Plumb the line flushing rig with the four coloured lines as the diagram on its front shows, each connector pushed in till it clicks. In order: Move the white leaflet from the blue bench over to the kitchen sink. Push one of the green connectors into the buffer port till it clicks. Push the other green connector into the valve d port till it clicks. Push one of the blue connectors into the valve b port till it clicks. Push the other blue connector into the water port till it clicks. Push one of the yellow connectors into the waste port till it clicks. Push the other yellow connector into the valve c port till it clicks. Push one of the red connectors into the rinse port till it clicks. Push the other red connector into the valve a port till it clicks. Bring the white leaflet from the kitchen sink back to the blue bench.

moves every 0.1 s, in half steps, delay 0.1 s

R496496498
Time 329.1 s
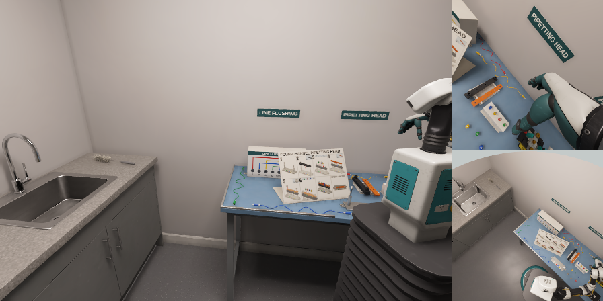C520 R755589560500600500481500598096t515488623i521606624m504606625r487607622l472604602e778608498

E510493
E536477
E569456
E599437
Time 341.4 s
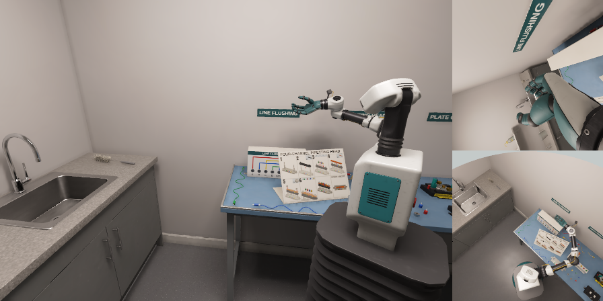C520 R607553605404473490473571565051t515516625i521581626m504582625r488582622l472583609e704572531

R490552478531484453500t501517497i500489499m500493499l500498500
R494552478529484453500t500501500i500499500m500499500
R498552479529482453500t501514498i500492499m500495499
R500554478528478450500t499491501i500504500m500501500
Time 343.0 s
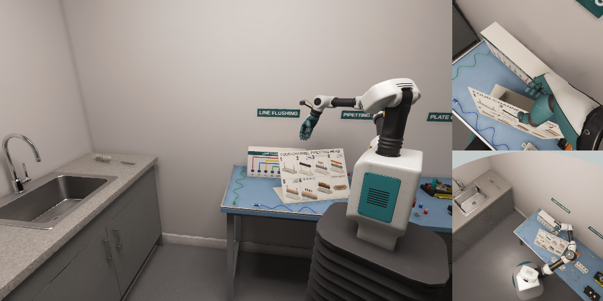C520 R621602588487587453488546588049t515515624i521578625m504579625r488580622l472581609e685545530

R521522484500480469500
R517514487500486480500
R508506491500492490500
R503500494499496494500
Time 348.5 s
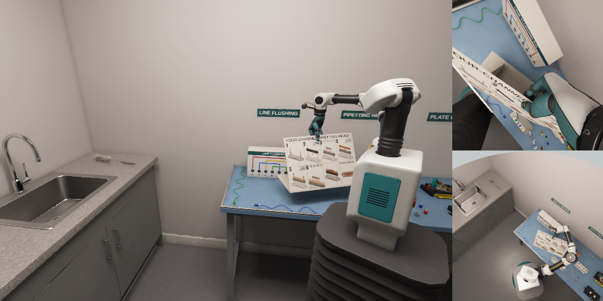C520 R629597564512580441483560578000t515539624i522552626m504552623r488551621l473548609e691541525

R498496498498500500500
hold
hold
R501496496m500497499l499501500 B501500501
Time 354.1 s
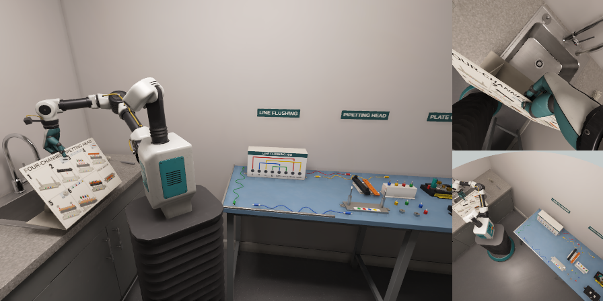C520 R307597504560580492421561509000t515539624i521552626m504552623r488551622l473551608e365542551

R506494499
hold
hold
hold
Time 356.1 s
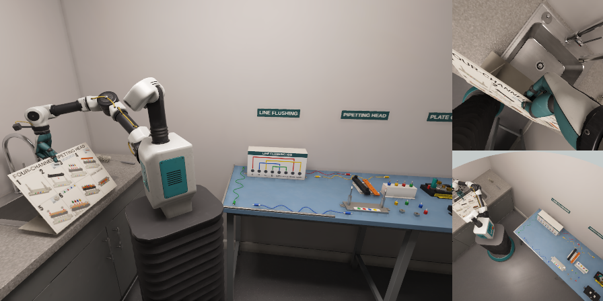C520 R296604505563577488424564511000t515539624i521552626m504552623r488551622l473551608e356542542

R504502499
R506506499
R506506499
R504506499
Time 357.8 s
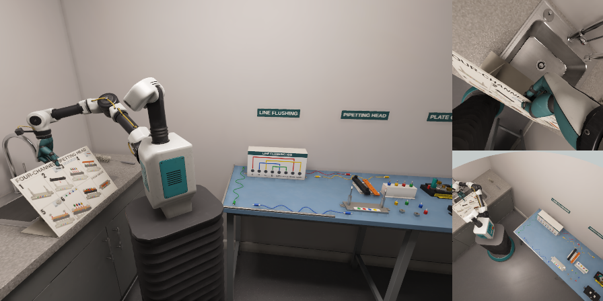C520 R296609505563577488424564511000t515539624i521551626m504552623r487551622l473551608e356544544

Rt501507498i500495499m500499500r500499500
Rt500499500i499501500m500501500r500501500l500501500
Rt498497499i496504500m500504500r500504500l500504500
R502496500t499496499i499506500m500506500r500507500l500506500
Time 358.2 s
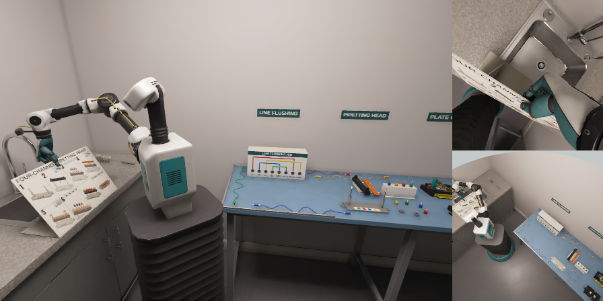C520 R297609505563576488424564511002t515535625i522551626m504553623r487552622l473552608e355544544

Rt499484499i500526499m500519501r500517500l499520501
Rt500477499i499532497r500520500l499520501
Rt500485500i499522498m500515502l499515501
Rt500495501i499507499m500508502r500510500l501510500
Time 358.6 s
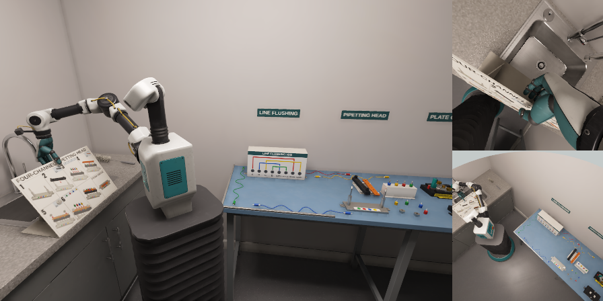C520 R296609505563576488424564511039t515519624i521575625m504570624r487570622l472571609e355544543

Ri500497501m500504501r500504500
hold
Rt500501500
hold
hold
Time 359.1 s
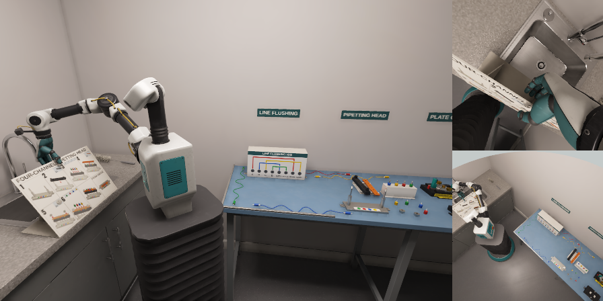C520 R296609505563576488424565511043t515518625i521576625m504575625r487576622l473578609e355544543

R502494500500500502500
R500490500503500510500
R500484498504500516500
R496474499505500522500
R492466501505500522500
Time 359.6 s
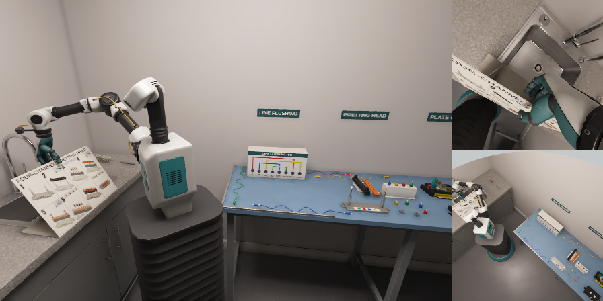C520 R296607505558581490420559512043t515518625i521576625m504575625r487576622l473578609e357543545

R482454503504500516500
R474444502503500510500
R468436503
R468438503
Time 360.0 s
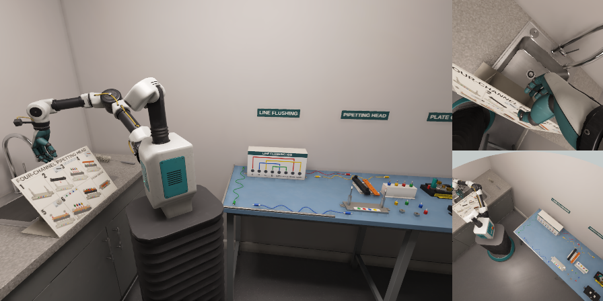C520 R291598506549587492414549514043t515518625i521576625m504575625r487576622l473578609e359539543

R476452501
R486466500
R496482501
hold
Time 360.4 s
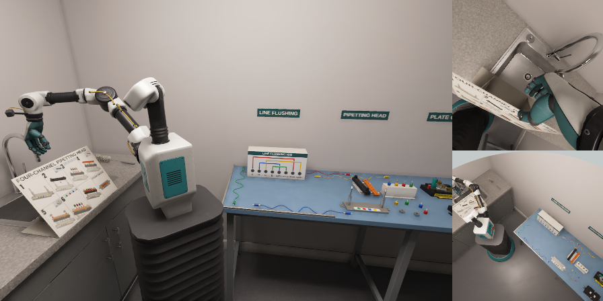C520 R285589507549587492414549514043t515518625i521576625m504575625r487576622l473578609e357535537

hold
hold
R510498488498506498500
R518500473495514497500
R534504453493524493500
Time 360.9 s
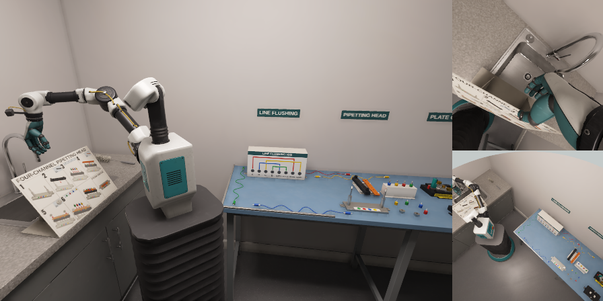C520 R286590505549586490415550516043t515518625i521576625m504575625r487576622l473578609e358535537

R548508437489534492500
R562514425486544486500
R571518419487550482500
R572526423491552479500
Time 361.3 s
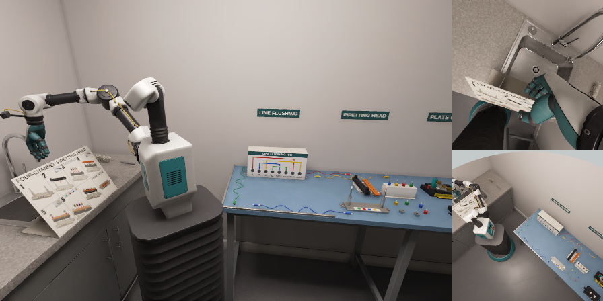C520 R296592491551581470426559532043t515518625i521576625m504575625r487576622l473578609e361533537

R571532429493552477500
R570540438494552475500
R569544446496552472500
R568548454500552470500
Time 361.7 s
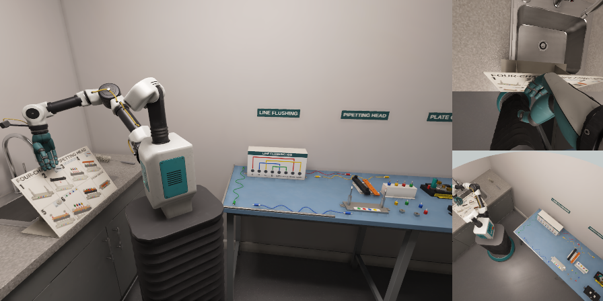C520 R309598477549572450449570550043t515518625i521576625m504575625r487576622l473578609e361532537

R569550458504550469500
R568552464506550469500
R566552468508548469500
R565550473510548468500
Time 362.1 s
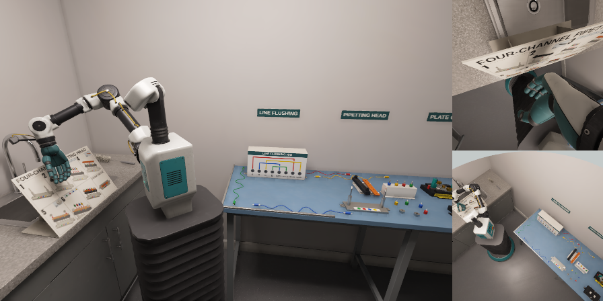C520 R324611467541562433491576564043t515518625i521576625m504575625r487576622l473578609e359535538

R561548477512548468500
R560548481514546468500
R560548483516546467500
R557544488518546467500
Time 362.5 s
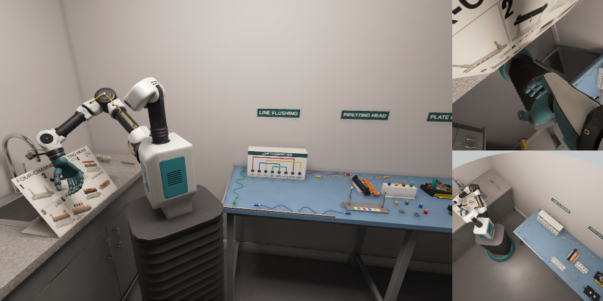C520 R335620462532560426526569567043t515518625i521576625m504575625r487576622l473578609e356538537

R555542490518544467500
R551542493520544467500
R550542495520544467500
R548540497522542467500
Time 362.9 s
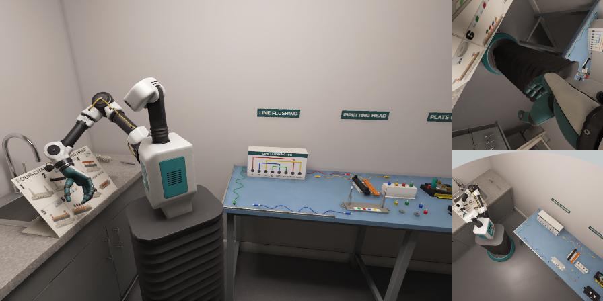C520 R346631460521564426565547559043t515518625i521576625m504575625r487576622l473578609e351545538

R546538498524542468500
R544536498524542468500
R544534500524542468500
R543532502525540466500
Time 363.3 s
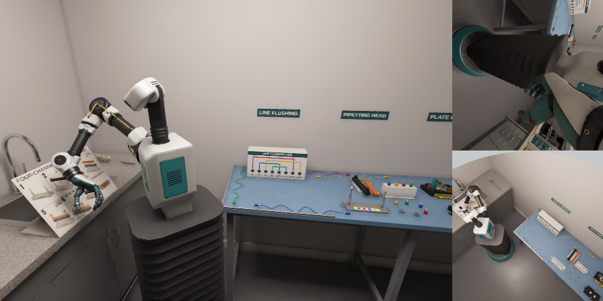C520 R354639460515570430587524543043t515518625i521576625m504575625r487576622l473578609e348550538

R541532504527538466500
R541530504528538468500
R541528504528536470500
R537524505524532472500
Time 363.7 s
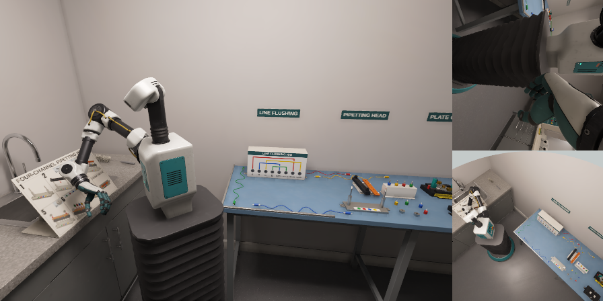C520 R364647461515580442599492514043t515518625i521576625m504575625r487576622l473578609e344559540

R531520504521528477500
R522512501516520482500
R514506500510512488500
R506500499505506495500
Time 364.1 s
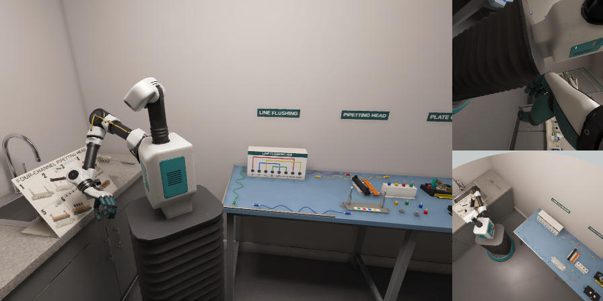C520 R370651462519585450597475495043t515518625i521576625m504575625r487576622l473578609e344563541

hold
R502498498
hold
hold
Rt500497501i499505501m500496498r500499499
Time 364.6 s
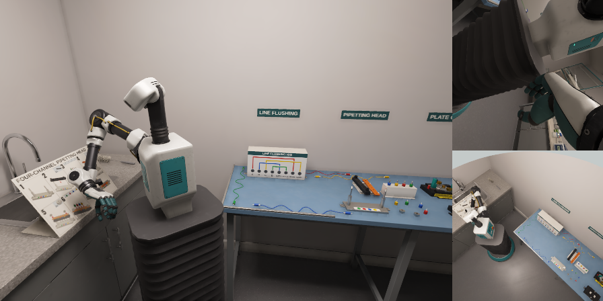C520 R370652463519585451596474492043t515518625i521576625m504575625r487576622l473578609e344563541

Rt500488501i498514501m501483488r501486494l501494499
Rt500478500i496524500m502470468r502470478l504477491
Rt500475498i495524497m502474458r502468458l507462471
Rt500481497m502486466r501480455l505469457
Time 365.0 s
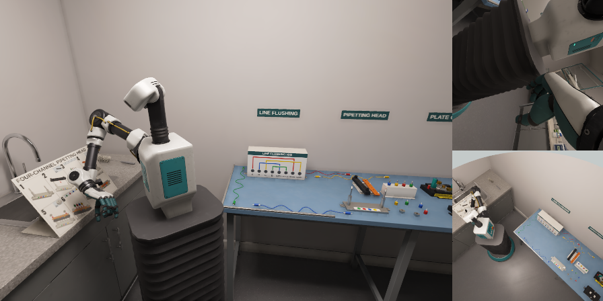C520 R370652463519585451596474493056t515502626i518595627m505551603r489553608l475562605e344563541

Ri498506498m501497481r501493468l503485463
Rm500499492l500498478
Rm500500496l500501492
Rr500500498
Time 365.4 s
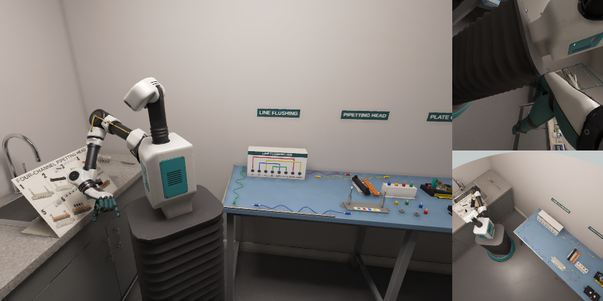C520 R370652463519585451596474493071t515488623i515605624m506543576r490540568l479538562e344563541

hold
Rl500500499
hold
B500500499
B500500495
B499500489
B498500483
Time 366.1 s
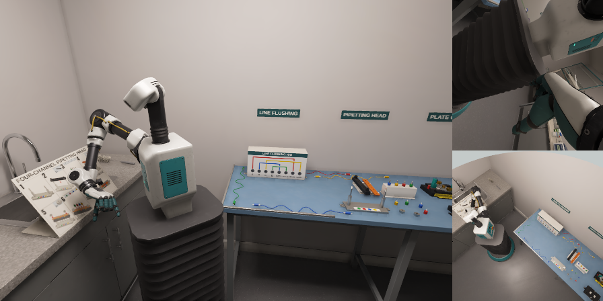C520 R370652464518585451596474491072t515488623i515606624m506543575r490540566l478539560e345563543

B498500477
B498499472
B497499467
B496499462
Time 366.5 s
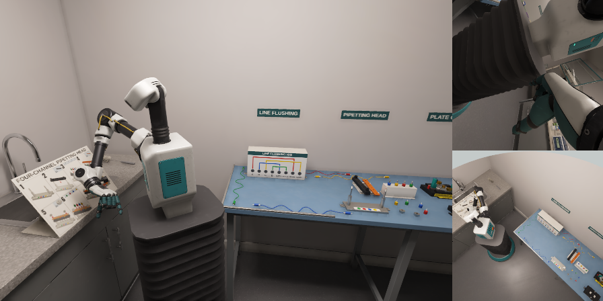C520 R371652469515585450595474485072t515488623i515606624m506543575r490540566l478539560e350563548

B496500456
B496500451
B496499446
B495499443
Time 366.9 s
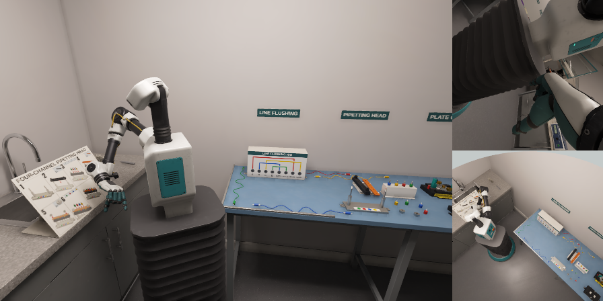C520 R374652479508585448593474472072t515488623i515606624m506543575r490540566l478539560e363563559

B495499439
B494499434
B494499430
B494499427
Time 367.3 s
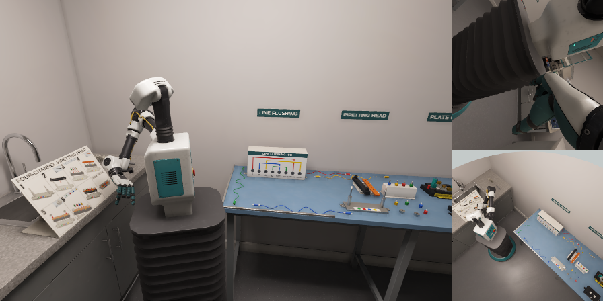C520 R379652492499585448586474456072t515488623i515606624m506543575r490540566l478539560e383563573

B493500423
B493499421
B493499420
B493499417
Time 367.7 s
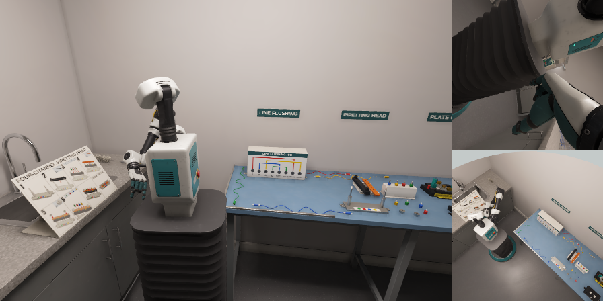C520 R390652506487585449574474438072t515488623i515606624m506543575r490540566l478539560e411563584

B493500414
B493499413
B492499412
B492499412
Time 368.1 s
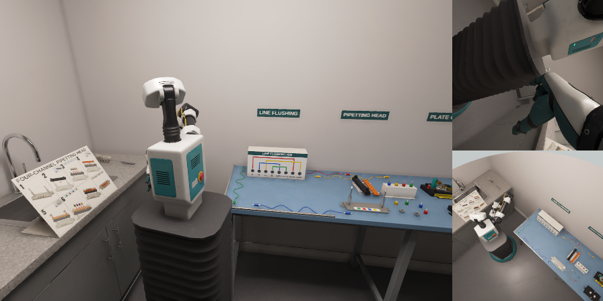C520 R405652518474585454556474421072t515488623i515606624m506543575r490540566l478539560e444563589

B492499411
B493499412
B493499412
B492499412
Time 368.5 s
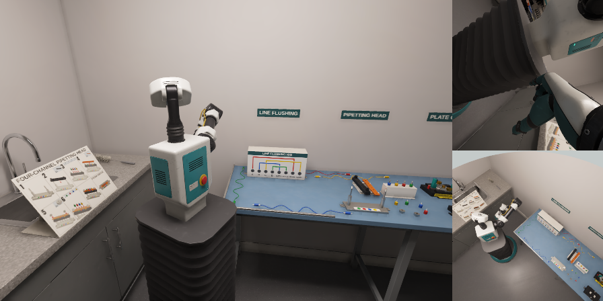C520 R424652527463585462533474409072t515488623i515606624m506543575r490540566l478539560e480563585

B492499414
B492500414
B493500416
B493499419
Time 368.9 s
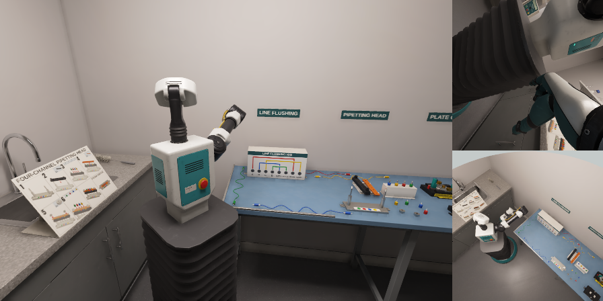C520 R443652530455585473510474404072t515488623i515606624m506543575r490540566l478539560e512563572

B494499421
B494499422
B494499427
B494499430
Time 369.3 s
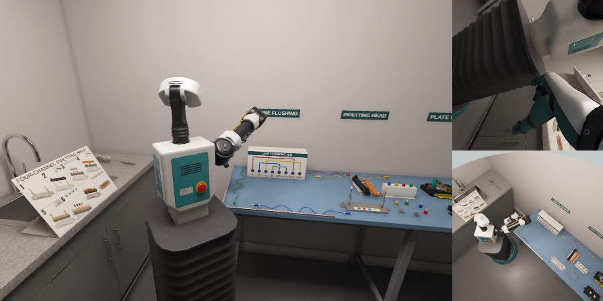C520 R461652529450585484487474404072t515488623i515606624m506543575r490540566l478539560e538563554

B494499435
B494499438
B495499442
B496500446
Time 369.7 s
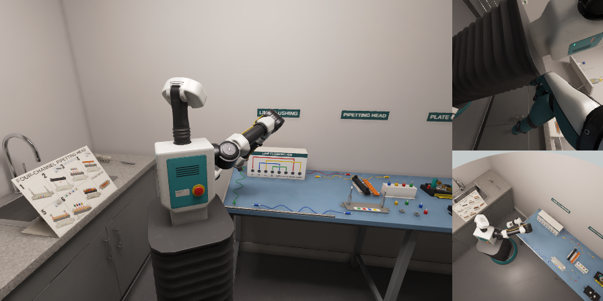C520 R475652525448585494469474408072t515488623i515606624m506543575r490540566l478539560e556563534

R497498499 B496500452
B496500456
B497499462
B497499467
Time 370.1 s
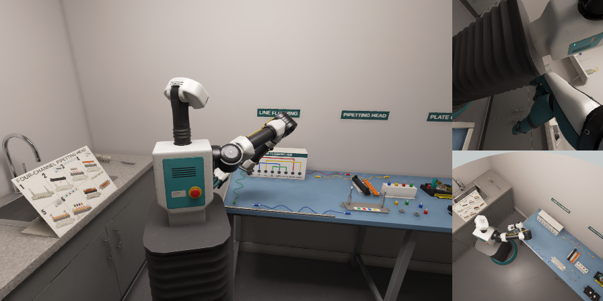C520 R484652520448585501457474414072t515488623i515606624m506543575r490540566l478539560e566563517

B497499472
B498500477
B499500483
B499500488
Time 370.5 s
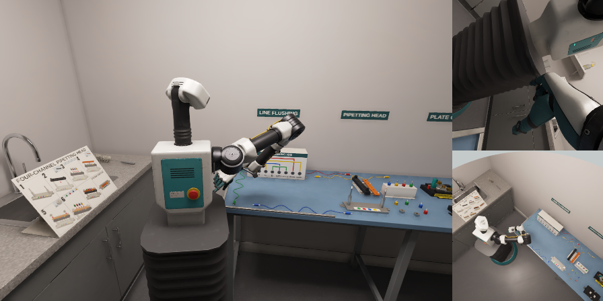C520 R490652517448585505450474417072t515488623i515606624m506543575r490540566l478539560e572563506

B499500494
hold
hold
hold
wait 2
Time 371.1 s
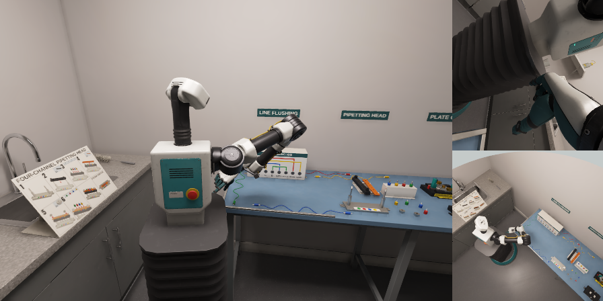C520 R491652516448585506449474418072t515488623i515606624m506543575r490540566l478539560e573563503

R497508500e503514498
R497524500e506532498
R497542500e507550500
R497550500e507556503
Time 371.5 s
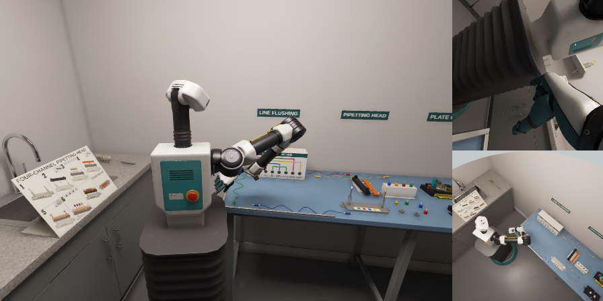C520 R491656516448585506449474418072t515488623i515606624m506543575r490540566l478539560e573566504

R497548500e505554504
R497540500e507550500
R497534500500500500500e509548496
R497532500e510550493
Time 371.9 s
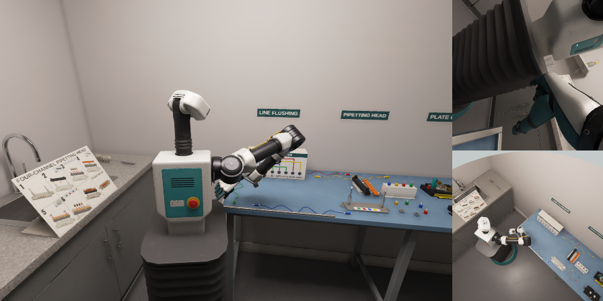C520 R491666516448585506449474418072t515488623i515606624m506543575r490540566l478539560e573576505

R497534500e513554491
R497526500e517558483
Re516540481
hold
